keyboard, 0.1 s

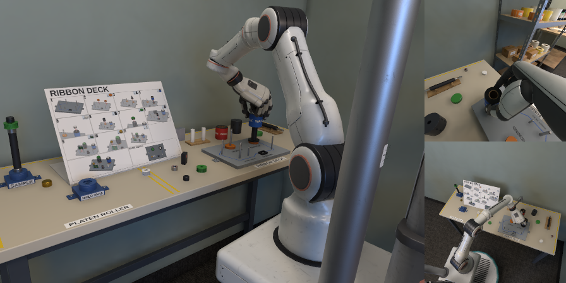R 200 312 1298, 13 88 45, 97 0 -26, 30, tips 21 31 177, 21 101 178, 9 64 89, -15 61 80, -31 59 73. Base. Camera 450, 2 32 95, 100 -5 0

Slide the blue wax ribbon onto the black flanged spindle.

> f2 x15
